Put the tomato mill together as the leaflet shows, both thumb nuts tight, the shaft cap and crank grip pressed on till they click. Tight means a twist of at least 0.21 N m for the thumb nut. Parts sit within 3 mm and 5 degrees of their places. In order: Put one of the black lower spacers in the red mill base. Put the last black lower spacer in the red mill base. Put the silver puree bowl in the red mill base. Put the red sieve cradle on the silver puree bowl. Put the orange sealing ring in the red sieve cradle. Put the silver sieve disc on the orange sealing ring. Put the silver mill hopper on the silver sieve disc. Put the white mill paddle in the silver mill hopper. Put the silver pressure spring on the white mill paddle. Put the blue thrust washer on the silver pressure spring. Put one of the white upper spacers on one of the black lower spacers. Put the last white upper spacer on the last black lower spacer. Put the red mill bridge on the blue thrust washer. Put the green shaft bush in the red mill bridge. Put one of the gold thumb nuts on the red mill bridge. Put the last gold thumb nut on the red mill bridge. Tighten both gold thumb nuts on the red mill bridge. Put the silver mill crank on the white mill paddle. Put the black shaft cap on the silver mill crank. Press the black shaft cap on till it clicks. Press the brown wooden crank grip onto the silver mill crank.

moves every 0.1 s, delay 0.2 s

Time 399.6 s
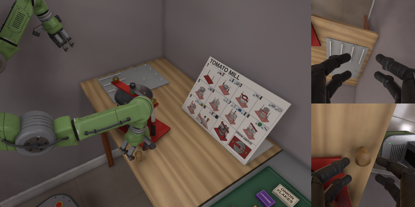C541 R478686395487598511432499427045t519469646i518531646m482531647r482469647e416617357 L387624507521595522427500568044t518530647i518470646m482470646r482530646e339607439

R499508500
R499504500
hold
hold
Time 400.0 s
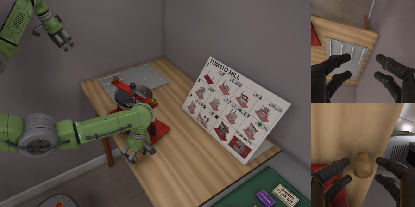C541 R478692396487598511432499427045t519469646i518531646m482531647r482469647e416619357 L387623507521595522427500568044t518530647i518470646m482470646r482530646e339607439

hold
Rt500505500i500495500m500494500r500506500
Rt500511500i500489500m500489500r500511500
Rt500512500i500488500m500488500r500512500
Rt500512500i500488500m500488500r500512500
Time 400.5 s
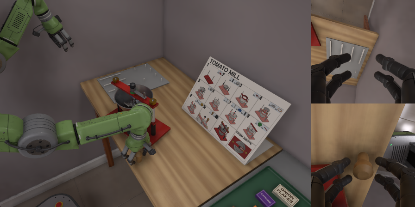C541 R478693396487599511432500427040t519472646i518528646m482528647r482472647e416619357 L387624507521595522427500568044t518530647i518470646m482470646r482530646e339607439

Ri500492500
Rt500507497i500489496m500489496r500511496
Rt500516492i500476488m500477488r500523488
Rt499525486i500464479m500467480r500532480
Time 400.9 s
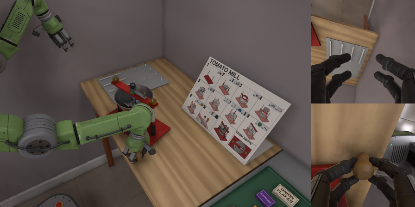C541 R478693396487599511432500427017t519484647i518517647m482515647r482485647e416619357 L387624507521595522427500568044t518530647i518470646m482470646r482530646e339607439

Rt499526486i500464478r500526483
Rt500526486i500463478m500474484r500525484
Ri500463479r500525485
hold
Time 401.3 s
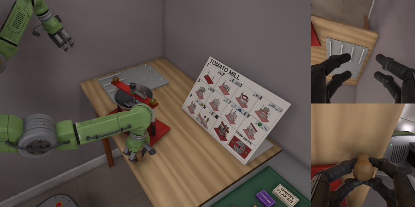C541 R478693396487599511432500427014t518486645i518515645m482505642r482495641e416619357 L387624507521595522427500568044t518530647i518470646m482470646r482530646e339607439

hold
R500484501
R500468504
R500457511501502500500
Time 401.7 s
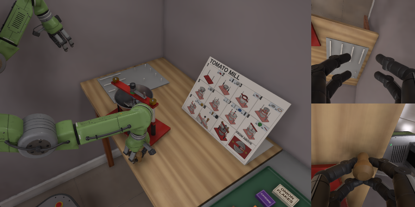C541 R478692396487599511431499427014t519486645i518515646m482505642r482495642e416619357 L387624507521595522427500568044t518530647i518470646m482470646r482530646e339607439

R501452518500503500500
R501449522500504501500
R502448523500504501500
R502449523500504501500
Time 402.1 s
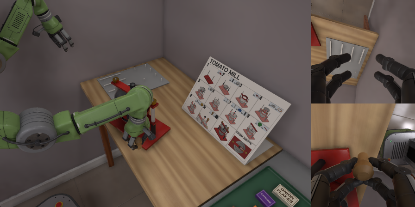C541 R479674401488599512429500429013t519486645i518515646m482505642r482495642e417614358 L387623507521595522427500568044t518530647i518470646m482470646r482530646e339607439

R502449523500504500500
R501450524500504501500
R501451527500504501500
R502455531500505500500
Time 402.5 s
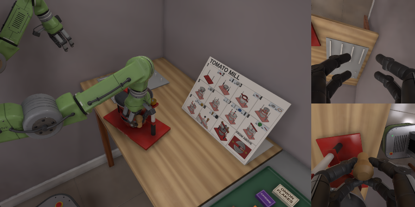C541 R480652411489599513425500434013t519486645i518515646m482505642r482495642e421606363 L387624507521595522427500568044t518530647i518470646m482470646r482530646e339607439

R503459536500506500500
R504465540500507500500
R504472541500507500500
R502484537500506500500
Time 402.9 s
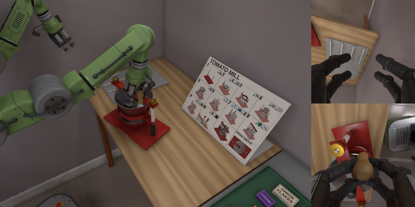C541 R481634426490599513420500440013t519486645i518515646m482505642r482495642e428595371 L387623507521595522427500568044t518530647i518470646m482470646r482530646e339607439

R502495529501505500500
R501502516501503500500
R500505505
hold
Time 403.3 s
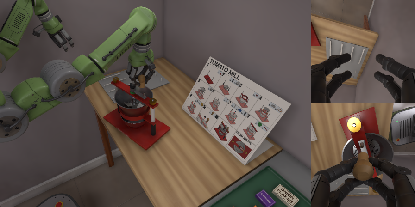C541 R483629441490599514415499447013t519486645i518515646m482505642r482495642e434590382 L387624507521595522427500568044t518530647i518470646m482470646r482530646e339607439

hold
hold
hold
hold
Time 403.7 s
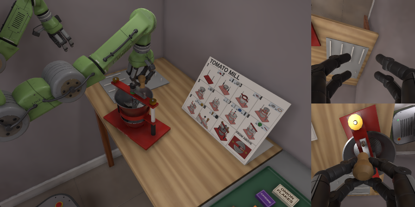C541 R482630441490598514415499447013t519486645i518515646m482505642r482495642e434591382 L387623507521595522427500568044t518530647i518470646m482470646r482530646e339607439

hold
R501501495
R502502491
R503503490500500499500
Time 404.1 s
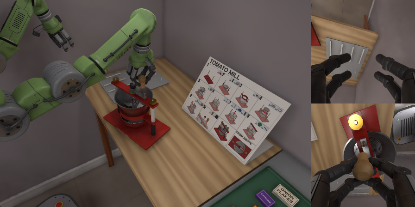C541 R483630441490598514415499447013t519486645i518515646m482505642r482495642e434591382 L387624507521595522427500568044t518530647i518470646m482470646r482530646e339607439

R502505492
R502506494
R501506497499501500500e501500499
R500504498e501500500
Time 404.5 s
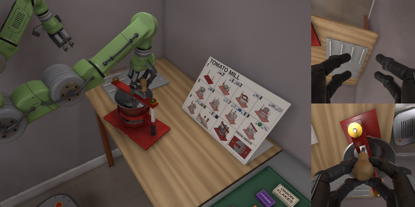C541 R484632438491599514415500447013t519486645i518515646m482505642r482495642e434593381 L387623507521595522427500568044t518530647i518470646m482470646r482530646e339607439

R499503499500500500500e501502500
R499504499e501503500
R499503499e500501500
R499503498
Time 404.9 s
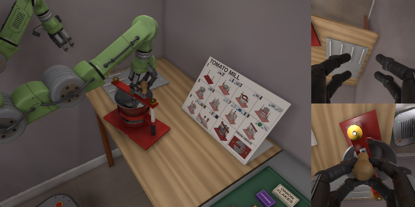C541 R485634437491599514415499448013t519486645i518515646m482505642r482495642e434593380 L387624507521595522427500568044t518530647i518470646m482470646r482530646e339607439

R499503499
hold
hold
hold
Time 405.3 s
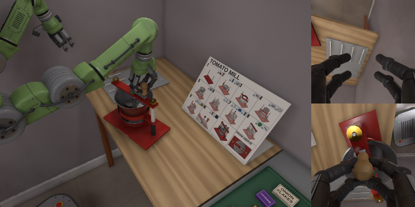C541 R485636437491599514415499448013t519486645i518515646m482505642r482495642e433594380 L387624507521595522427500568044t518530647i518470646m482470646r482530646e339607439

R499505500
R499511500
R499512500
R499510500
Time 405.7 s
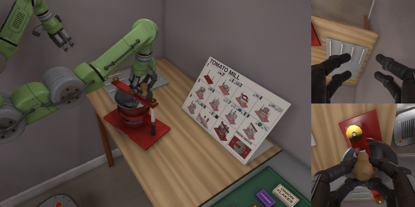C541 R485638437491599514415499448013t519486645i518515646m482505642r482495642e433595380 L387624507521595522427500568044t518530647i518470646m482470646r482530646e339607439

R499508499
R498507499
hold
R498506500
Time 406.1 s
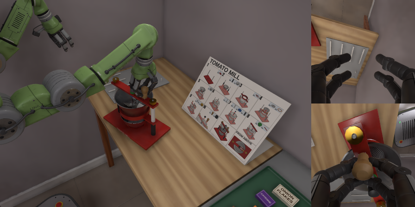C541 R485641437491599514415500448013t519486645i518515645m482505642r482495642e433597380 L387623506521595522427500568044t518530647i518470646m482470646r482530646e339606439

hold
R498505500
R498504500
R498502500
R498499500
R498497500
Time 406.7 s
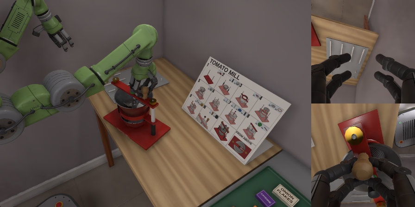C541 R485641437492599514415500448013t519486645i518515645m482505642r482495642e433597380 L387623506521595522427500568044t518530647i518470646m482470646r482530646e339607439

R498496499
R498496499
R498496499
hold
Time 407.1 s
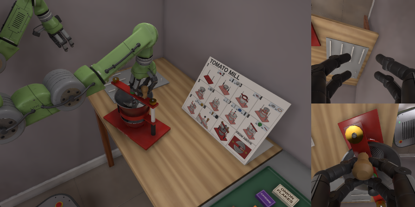C541 R485640438491599514415499448013t519486645i518515645m482505642r482495642e433596380 L387624507521595522427500568044t518530647i518470646m482470646r482530646e339607439

R499498499
hold
hold
R499500499
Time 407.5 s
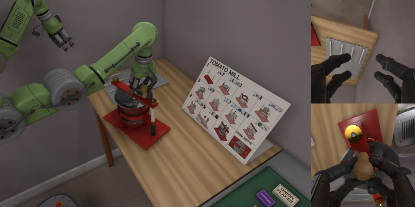C541 R484639438491599514415499448013t519486645i518515646m482505642r482495642e433596380 L387623507521595522427500568044t518530647i518470646m482470646r482530646e339606439

R499502499
R499502499
R499501499
hold
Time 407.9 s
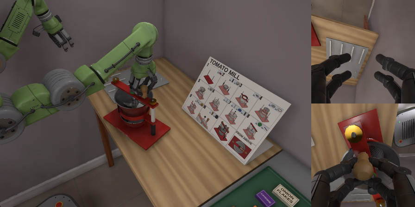C541 R485640438491599514415499448013t519486645i518515646m482505642r482495642e433596380 L387624507521595522427500568044t518530647i518470646m482470646r482530646e339606439

hold
Rt500520491i500471485m500480489r500520489
Rt500507498i500489497m500493497r500507497
Rt500499500i500500501m500501500r500499500
Ri500501500
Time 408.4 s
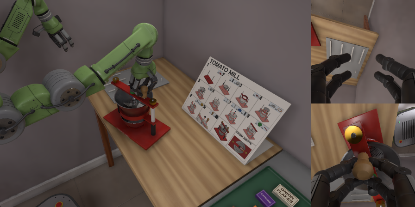C541 R485640437491599514415499448014t519485645i518515646m482505642r482495642e433597380 L387624507521595522427500568044t518530647i518470646m482470646r482530646e339607439

Rt500499499i500502499m500501499r500499499
Rt500499499i500502499m500501499r500498499
Rt500494500i500505500m500508501r500492501
Rt500487500i500512500m500517503r500483503
Rt500488501i500512501m500520504r500481504
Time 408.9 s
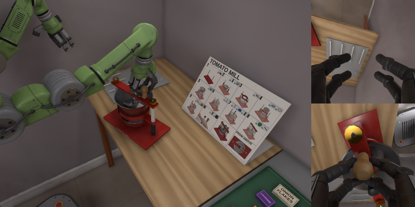C541 R484640438491599514415499448020t519482645i518518646m482508642r482492642e433597380 L387624507521595522427500568044t518530647i518470646m482470646r482530646e339607439

Rm500516503r500485503
hold
Rr500496501
R499497499m500502500
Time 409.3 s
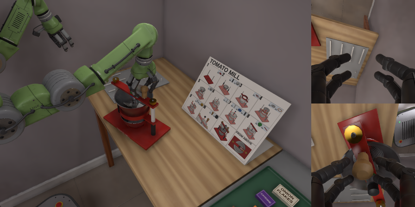C541 R484640438491599514415499448044t519470646i518530647m482528646r482472646e433597380 L387623507521595522427500568044t518530647i518470646m482470646r482530646e339606439

R499483499
R500469497500501500500r500499500
R502465491500505500500
R503471485501509500500
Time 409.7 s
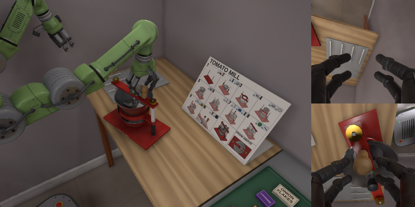C541 R485635438491599514415500448045t519469646i518531647m482530646r482470647e433595380 L387624507521595522427500568044t518530647i518470646m482470646r482530646e339607439

R504481481502514501500
R505489479502517501500
R506495478502519501500
R506497477502519501500
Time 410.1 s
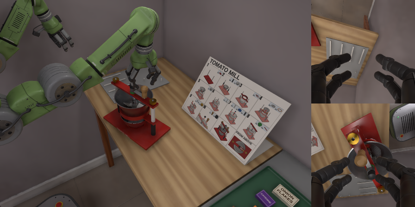C541 R486625431493598517407500462045t519469646i518531647m482531646r482469647e433590377 L387624507521595522427500568044t518530647i518470646m482470646r482530646e339607439

R506498476501519501500
R506497476501519501500
R506497476502519500500
R506498476502519500500
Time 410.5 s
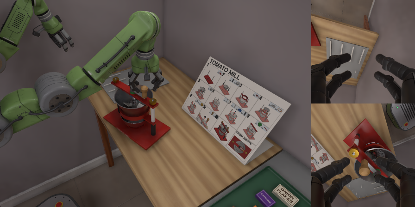C541 R490624422498598521401500490045t519469646i518531647m482531646r482469647e432594371 L387624507521595522427500568044t518530647i518470646m482470646r482530646e339606439

R505498476502519500500
R506498476502519500500
R506497476502519499500
R506497476501519499500
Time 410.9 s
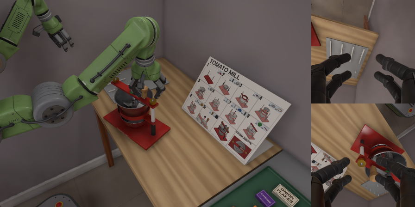C541 R493623412505597525402500518045t519469646i518531647m482531646r482469647e430598366 L387623507521595522427500568044t518530647i518470646m482470646r482530646e339606439

R506498476501519500500
R506498477502519500500
R505498477502519499500e495506492
R505498477501518498500e493502492
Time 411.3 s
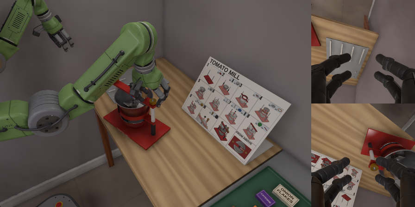C541 R496622402512596525411500545045t519469646i518531647m482531646r482469647e428601361 L387624507521595522427500568044t518530647i518470646m482470646r482530646e339606439

R504497481501515499500e495501494
R503498486501512499500e499502496
R502499492e500502498
R500499497500502500500e501500500
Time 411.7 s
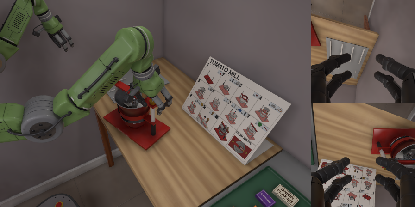C541 R498621393520595523425500566045t519469646i518531647m482531646r482469647e425603358 L387623507521595522427500568044t518530647i518470646m482470646r482530646e339606439

Re501499501
hold
hold
hold
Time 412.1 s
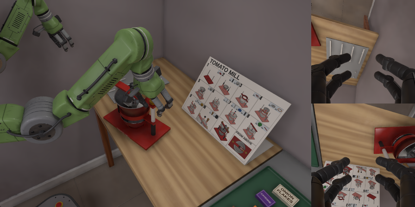C541 R499621392521595523427500569045t519469646i518531647m482531646r482469647e425604357 L387623507521595522427500568044t518530647i518470646m482470646r482530646e339607439

hold
hold
hold
hold
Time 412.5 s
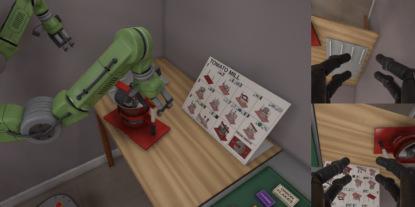C541 R499621392521595523427500568045t519469646i518531647m482531646r482469647e425604357 L387623507521595522427500568044t518530647i518470646m482470646r482530646e339607439

hold
hold
hold
hold
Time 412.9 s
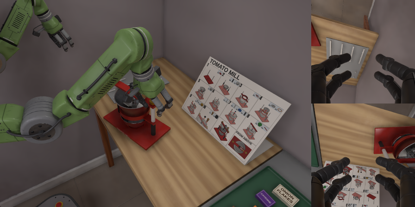C541 R499621392521595523427500568045t519469646i518531647m482531646r482469647e425604357 L387623507521595522427500568044t518530647i518470646m482470646r482530646e339607439

done
